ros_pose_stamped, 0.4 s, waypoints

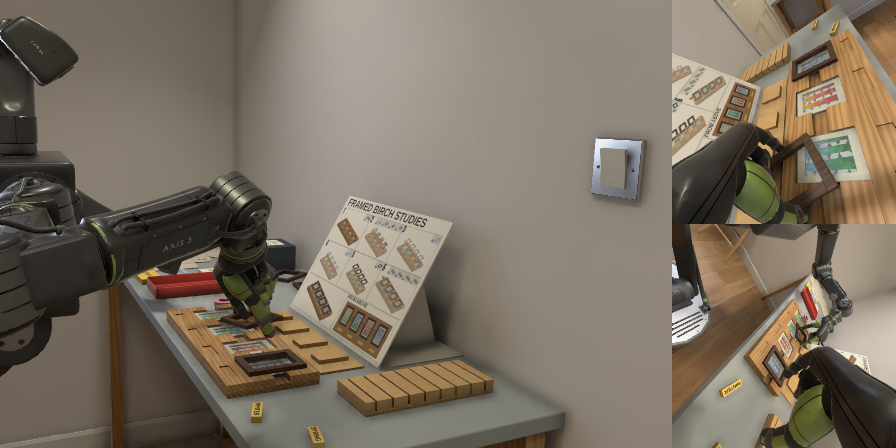R 318 -325 165, 42 4 -91, -9 100 0, 47, tips 15 4 125, 15 90 126, 6 43 74, -10 41 66, -21 39 60. L 451 90 39, 0 -1 -100, -43 90 -1, 51, tips 15 -2 125, 15 -92 126, 6 -44 63, -10 -42 57, -22 -41 51. Base. Camera 19 -1223 461, 42 89 -16, 91 -42 3
right_pose: {position: {x: 0.3182, y: -0.3251, z: 0.1648}, orientation: {x: -0.043, y: 0.975, z: 0.011, w: 0.216}}
right_gripper: {position: 0.0471}
right_thumb: {thumb_x: 0.0153, thumb_y: 0.0043, thumb_z: 0.1248}
right_index: {index_x: 0.0146, index_y: 0.0895, index_z: 0.1257}
right_middle: {middle_x: 0.0062, middle_y: 0.0432, middle_z: 0.0739}
right_ring: {ring_x: -0.0099, ring_y: 0.0407, ring_z: 0.0656}
right_little: {little_x: -0.0214, little_y: 0.0391, little_z: 0.0597}
left_pose: {position: {x: 0.4511, y: 0.0902, z: 0.0395}, orientation: {x: -0.219, y: 0.976, z: -0.007, w: 0.000}}
left_gripper: {position: 0.0514}
left_thumb: {thumb_x: 0.0153, thumb_y: -0.0018, thumb_z: 0.1248}
left_index: {index_x: 0.0154, index_y: -0.0921, index_z: 0.1260}
left_middle: {middle_x: 0.0064, middle_y: -0.0443, middle_z: 0.0631}
left_ring: {ring_x: -0.0103, ring_y: -0.0417, ring_z: 0.0567}
left_little: {little_x: -0.0217, little_y: -0.0407, little_z: 0.0514}
base: {forward: 0.0000, left: 0.0000, turn_left: 0.000}

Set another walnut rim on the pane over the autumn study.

right_pose: {position: {x: 0.3181, y: -0.3248, z: 0.1649}, orientation: {x: -0.043, y: 0.975, z: 0.011, w: 0.217}}
right_thumb: {thumb_x: 0.0144, thumb_y: 0.0038, thumb_z: 0.1247}
right_index: {index_x: 0.0146, index_y: 0.0890, index_z: 0.1257}
right_middle: {middle_x: 0.0062, middle_y: 0.0432, middle_z: 0.0736}
right_ring: {ring_x: -0.0099, ring_y: 0.0408, ring_z: 0.0652}
right_little: {little_x: -0.0212, little_y: 0.0391, little_z: 0.0598}
left_pose: {position: {x: 0.4489, y: 0.0807, z: 0.0601}, orientation: {x: -0.219, y: 0.976, z: -0.007, w: 0.000}}
left_gripper: {position: 0.0364}
left_thumb: {thumb_x: 0.0160, thumb_y: -0.0119, thumb_z: 0.1249}
left_index: {index_x: 0.0158, index_y: -0.0825, index_z: 0.1268}
left_middle: {middle_x: 0.0063, middle_y: -0.0444, middle_z: 0.0627}
left_ring: {ring_x: -0.0106, ring_y: -0.0421, ring_z: 0.0564}
left_little: {little_x: -0.0217, little_y: -0.0417, little_z: 0.0504}
base: {forward: -0.0006, left: 0.0003, turn_left: 0.000}
